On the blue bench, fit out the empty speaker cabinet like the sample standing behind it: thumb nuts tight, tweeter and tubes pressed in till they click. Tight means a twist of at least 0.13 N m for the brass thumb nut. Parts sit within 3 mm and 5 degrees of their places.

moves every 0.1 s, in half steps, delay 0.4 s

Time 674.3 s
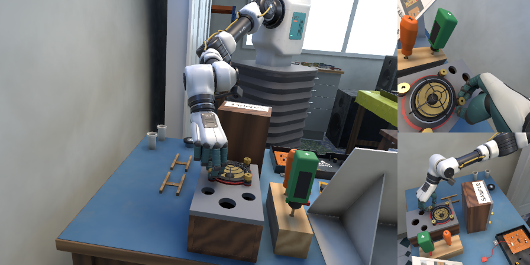C522 R513578392500600500534500406019t515530624i524563625m506564625r490540566l479539559e516519493

hold
hold
R503496506
hold
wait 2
R501496504500502500500t500502500i500498501m500499501
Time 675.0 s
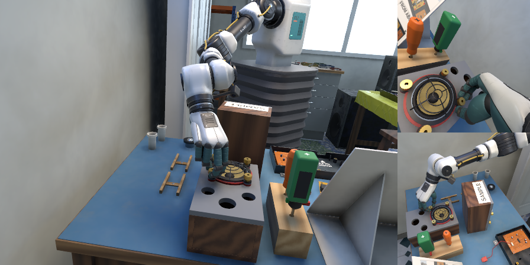C522 R513578392500600500537500407019t515530624i524563625m506564625r490540566l479539559e516519492

R501496504500508500500t500506499i500499500m500499500
R503496504500528500500t500504500i500496500m500496500
R503496504500550500500t500505499i500497499m500498499
R505496505500566500500t501509497i499495498m500496498r500500497l500500498
R505496505500574500500
R505496503498582500500t502509497m500496498l501500497
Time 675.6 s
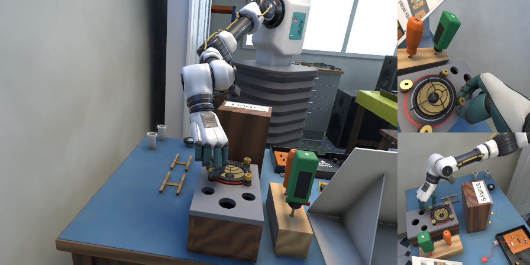C522 R513578392500600500535500406016t515532624i524562626m506563625r490540566l479539559e515519493

R504496501498590500500t502509497i499494498m500495498r500500497l501501497
R502494502498600500500t502511497i499493498m500494498
R502494502500608500500t502512496i499492498r500500497l500500498
R502494502500606500500t502513496r500500497l500500498
R504496499500598502500i499493498m499495498l500500498
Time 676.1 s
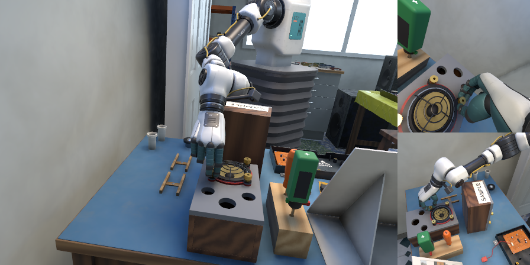C522 R513578392500600501485501401010t514536623i524561625m506561624r490540563l479539557e516525497

R502496502500566502500t502513496r500501497l500501498
Rt502514495l500501498
R501496504t503513495
Rt503510497i498495499m500496499r499501498l500501499
Rt502507498i499496499m500497499l500501499
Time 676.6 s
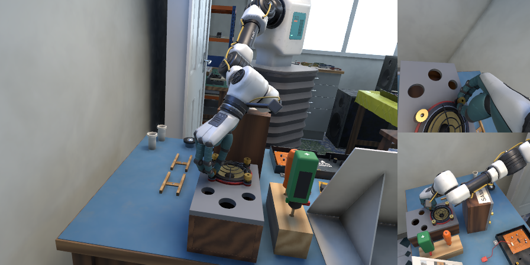C522 R514578392501600499417500445008t515536624i524559625m506559624r490540559l479540554e538530488

Rt501504499i499498499m500499500r500501500
R501496504500498500500t500501500i500499500m500500499r501500501l500499500
R501496504500480500500t500499500i500501500m500502500r501499501l500499501
R499496504500446500500t499497500i500503500m500503500
R499496504500414500500t500496500i500502500r500499501
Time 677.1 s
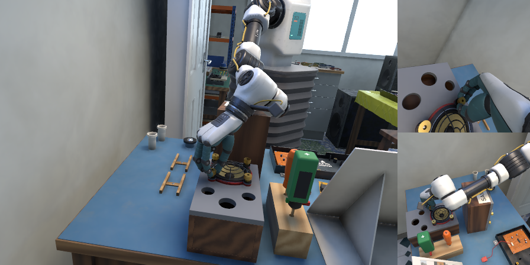C522 R514578392500600500410500456009t515536624i524560625m506560624r490542556l479541551e543528485

R499498504500396500500t500496500i500502500r499499504l501499504
R499498504500390500500r499499506l501499505
R501498504500398500500t500497501i500501500m501501501r499499506
R501498504500406498500r500500505l501499504
R503496504500416498500
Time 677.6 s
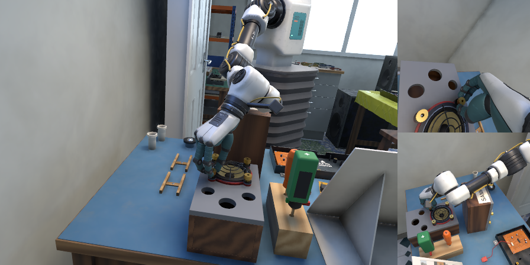C522 R514578392500600500426500432014t515534624i524562625m505562624r491541557l478541552e533531491

R500496502500422500500
R498494502500428500500l500500501
R500496502500440500500
R501494504498464498500
hold
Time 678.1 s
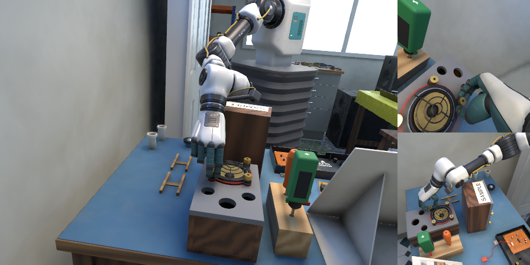C522 R513578392500600501498501400018t515530624i524563625m506564625r490540565l479539558e514524497

R501496504500498500500
hold
R503496504
Rt500504500i500497500m500496500
R501496506500502500500t500504499i499499500m500498499
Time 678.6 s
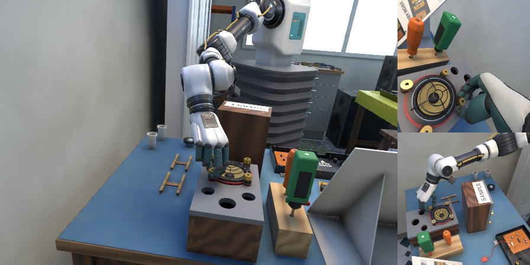C522 R513578392500600500537500407019t515530625i524564625m506564625r490540566l479539559e515519493

R501496506500506500500t500503500i500498500m500498500
R501496506500524500500t500504499i500499500m500498499
R503496504500546500500t501509498i500496499m500495499r500501498l500501498
R503496504500562500500t500507498i499497499m500496499r500500497l501500497
R505496503498572500500i499497499
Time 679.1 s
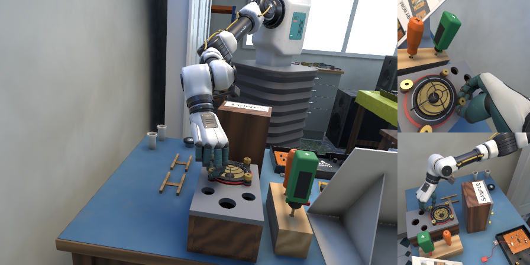C522 R513578392500600500537500407014t515532624i524562625m507562625r490540566l479539559e516519492

R505496503498580500500t501507498i499497499m499496498r500500497l501500497
R505496503500588500500t502508497i499496498r500500497
R504496501500600500500t502509497i499495498m499494497l500500498
R502496502500608502500t502511496i499494498m500494497r500500497l500500498
R504494501500606502500t501513496i499494499m500494498l500500498
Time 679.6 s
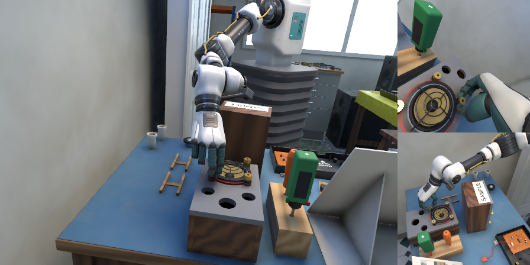C522 R513578392500600500501500400011t515535624i524561625m507561625r491540563l479539557e514523497

R502494500500602500500r499501497l500501498
R502494500500574500500
Rt502512496l500501499
Rt502509497i499496499m500497499r500501498l500501499
R501496504t502506498i500498499m500498499
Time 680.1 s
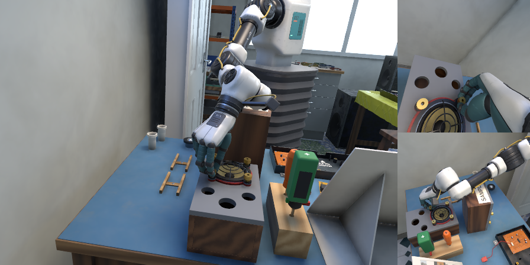C522 R514578392500600500429500430005t515538623i523559624m506557623r491540559l479539554e532531492

Rt502504499i500499500m500499500r500501499l500501499
Rt502503499r500501500l500501500
Rt501502500i500499500m501500500l500500501
Rt500499500i500500499m500500499r500499500
R501496504500486500500t500498500i500502500m500502500r500499500l500499500
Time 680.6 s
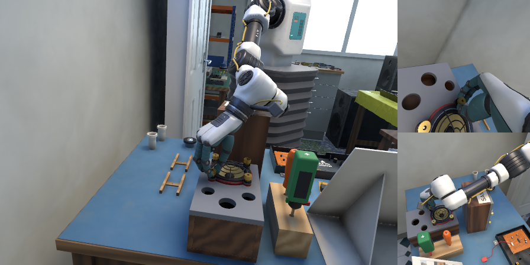C522 R514578392500600500410500456008t515536624i524560625m506559625r490541557l479541552e543528485

R501496504500452500500t499495500i500505500m499504500
R499496504500418500500i500503500r500500503l501499502
R499496504500396500500t499496500i500502500m501503500r500499505l501499504
R499500504500392500500r500500507l501499505
R501500504500396500500t500497501m501501501r500499506l501499505
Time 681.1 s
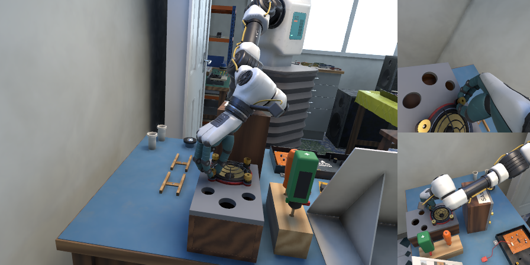C522 R514578392500600500412500452011t515535624i524561625m506560624r490541557l478541552e542528485

R501498504500404500500
R501498504500412500500r500500502
R501498504500422498500l500500501
R500496502500428498500r500500501
R500494502500438500500l500500501
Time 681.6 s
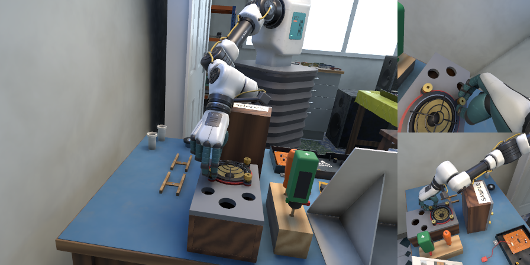C522 R513578392500600500474500403017t515532624i524564625m506564625r490540564l478539558e520528497

R500494502498460500500
hold
R501496506500496500500
hold
hold
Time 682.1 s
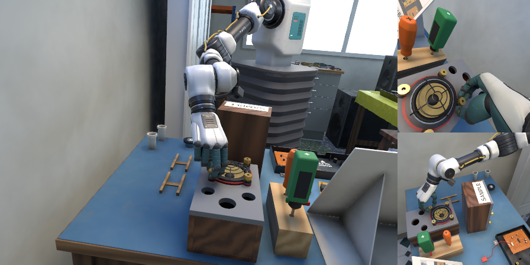C522 R513578392500600500533500406019t515530624i524564625m506564626r490540566l479539559e515520494

Rt500502500i500499500m500498500
R503496504500502500500t500503499m500498499
R503496504500508500500t501509498i499497499m500496498r500501499l500500499
R503496504500528500500t500502499i500499500m500498499r499500500l501500500
R503494506500550500500t500507498i499497499m500496499r500500499l500500499
R503494506498564500500t501512497i499495499m499494498r500500497l501500497
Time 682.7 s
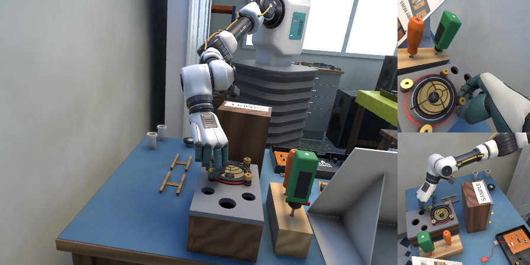C522 R513578392500600500537500407018t515531624i524563625m506563626r490540566l479539560e516519492

R505496505498574500500t502515495i499493498m499493497
R505496503500582500500t502513496m499492497r500500497
R504496501500590500500i499492498m500492497r500500497l501500497
R504496499500600500500
R504496501500606500500r500500497
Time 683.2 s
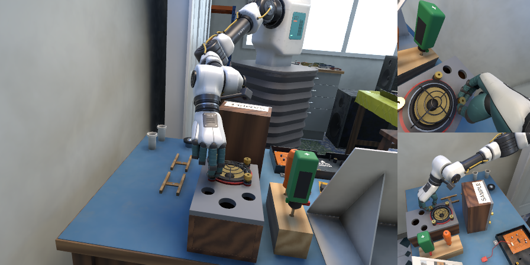C522 R513578392500600500505500400010t515536623i523561625m506560625r490540564l479539558e514522497

R504496501500608502500t502513496r500500497l500500498
R502496502500600502500m500495498
R502494502500566502500t501512496i499495498r500501498l500501498
R503496504502532500500t501511497i499496499m500496499l500501499
Rt501510497r499501499
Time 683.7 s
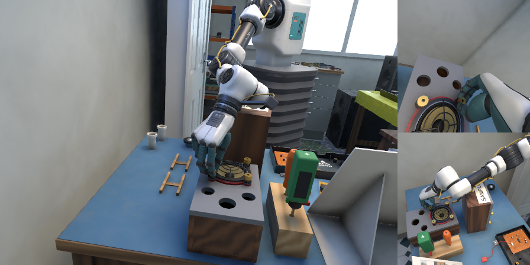C522 R513578392501600500433500426006t515537623i524559625m506558624r490540560l480539554e527530494

R501496504t502509497i499497499r499501499l500501499
Rt502507498m500496499
Rt501504499i499498499m500498499
R503496504500496500500t500501500i500499500m500500499r501500500l500499501
R501496504500480500500t500498500i500502500m500502500
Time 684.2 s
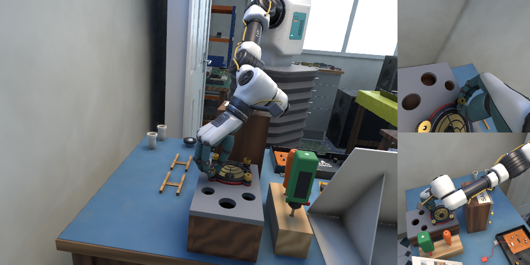C522 R514578392500600500410500457009t515536624i524560625m506559625r490541557l479540552e543527484

R499496504498446500500t499495500i500504500m500505500
R499496504498414500500t500495500i500503500r500499503l501500502
R501498504500394500500r499499505l501500504
R501500504502392500500t500497501r499499506l501499505
R501500504500398500500t499497501r499500505l500499504
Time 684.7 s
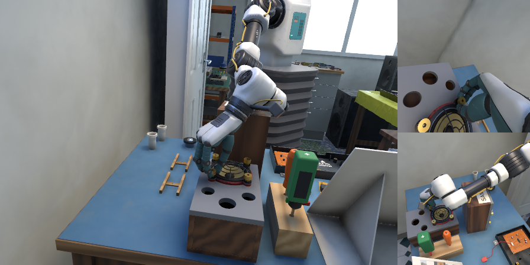C522 R514578392500600501413500450011t515535624i524561625m506560625r491541557l478540552e542528485

R501498504500406498500l500500503
R501498504500414498500
R498496502500424498500r500500501
R498496502498430500500r500500501
R500494502498440500500r500500501l500500501
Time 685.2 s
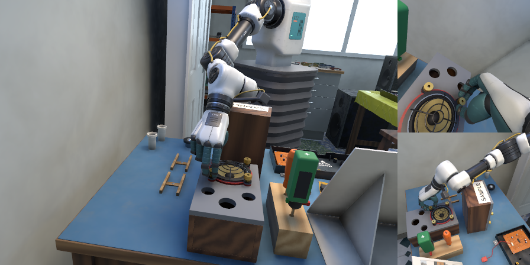C522 R513578392499600500477500403016t516533624i524563625m506564625r490540564l478539558e519528497

R503494504500462500500m500500501r500500501
R503494504
R503496506500498500500
hold
hold
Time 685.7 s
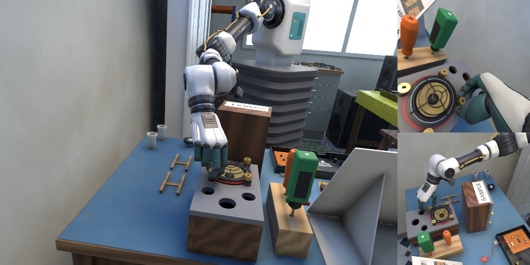C522 R513578392500600500534500406018t515530624i524563625m506564625r490540565l478539559e515520494

R501496504500502500500t500504500i500497500m500496500
R501496504500508500500t500504499i500499500m500498499l501500500
R501498504500528500500t501509498i499496499m500495498r500500498l501500498
R501496504500550500500t500502499i500499500m500498499r500500501l501500500
R503496506500564500500t501506498i499497499m500496499r500500499l500500499
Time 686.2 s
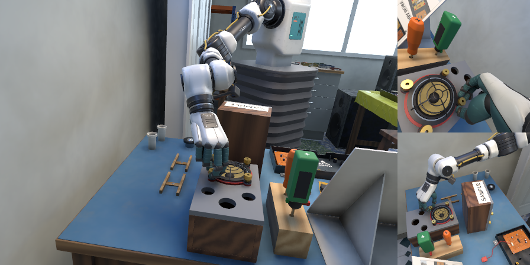C522 R513578392500600500537500407018t515530624i524563625m506564626r490540566l478539560e516519493

R505494503500574500500t501509498i499495499m500495499r500500497l500500497
R505496503500582500500t501510497m500494498r500500497l501500497
R504496501500592500500i499494498r500500497
R504496501498600502500t501511496i499494498m500494497r500500497l501501498
R502496502500608502500t502512496i499493498m500493497l500500498
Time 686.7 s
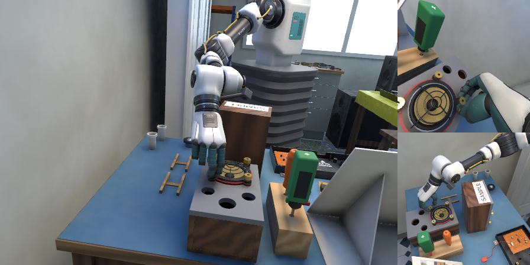C522 R513578392500600500505500400011t515535623i524561625m506561625r490540565l479539559e514522496

R502496502500606502500t502513495m500493497r500500497l500500498
R502496502500598500500i499494498r500501497l500500498
R502496502500566502500l500501498
Rt502513496m499495498r500501498l500501498
Rr500501498
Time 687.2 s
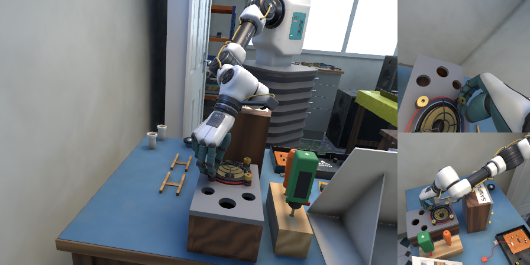C522 R513578392501600500432500427007t515537623i524559625m506558624r490540560l479540555e527531494

hold
R501496504t501508498i499497499m501497499l500501499
Rt501504499i499498500m500498500
R501496504500498500500t500501500i500499500m500499500r500500501l500500501
R501496504500480500500t500497500i500502500m499502500l500499501
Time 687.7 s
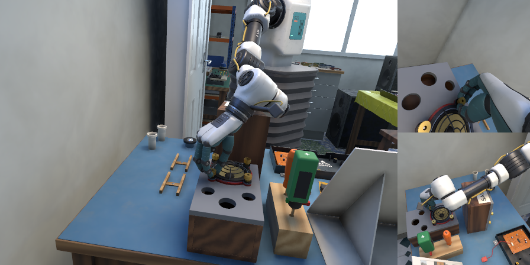C522 R514578392500600500410500457008t515536623i524559625m505559625r490541557l479540552e543527484

R499496504500446500500t500496500i500503500m500503500
R499496504500414498500t500496500i500503500m500504500r500499502l500499501
R499496504500394498500t500496500i500502500m501504500r500499505l501499504
R501498504500390498500t499497501i500501500r500499506l501499505
R501500504500398500500r499500506l501499505
R501498504500406500500l501500504
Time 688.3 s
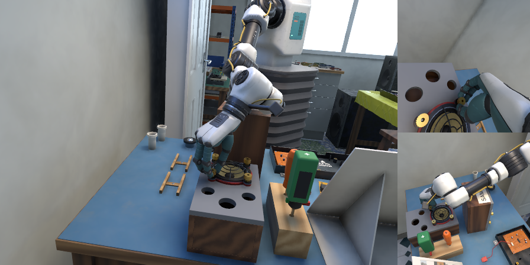C522 R513578392499600500421500439012t516534623i524562625m505560625r491542558l478540552e538530488

R501498504500414500500t500497501
R500494502498422498500r500500501
R500494502500430498500
R500494502500442498500
R502494502498464500500
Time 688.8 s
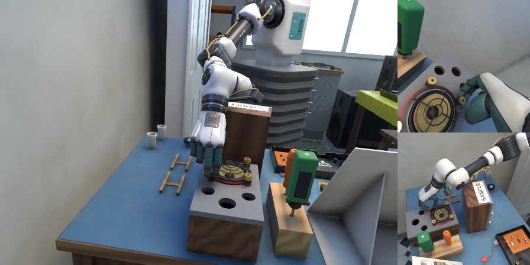C522 R513578392500600501491501400018t515531624i524563625m506563625r490541565l479539559e516526497

R503496504498484500500
hold
hold
R503496506500504500500t500504500i500497501m500498501
R503496504500510500500t500504499i500499500m500499500
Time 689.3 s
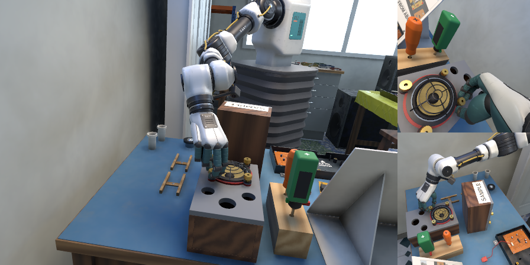C522 R513578392500600500536500407019t515530625i524563625m506564625r490540566l479539559e516519493

R503496504500528500500t501509498i499496499m500497499r500500499l500500499
R503496504500550500500t500502499i500497499m500499499r500500501l500499500
R503496506500564500500t500508498i499495499m500496499r500500499l500500499
R505494503500574500500t501513496i499492498m500494498r500500497l500500497
R503496504500580500500t502515495i499492497m500492497r500500497l501500497
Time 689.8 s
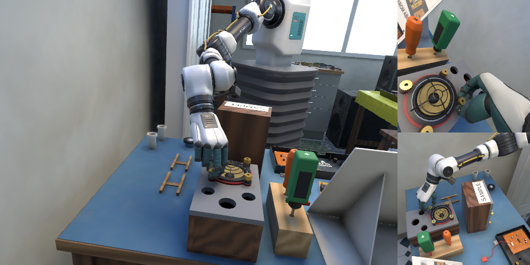C522 R513578392500600500533500406014t515533624i524562626m506562625r490540566l479539559e515519493

R505496503500588500500i499492497r500500497l501501497
R502496502500596502500r500500497l501501498
R502496502500602502500i498492498l501501498
R502494502500602502500r500500497l500500498
R502494502498578502500r500501497l500500498
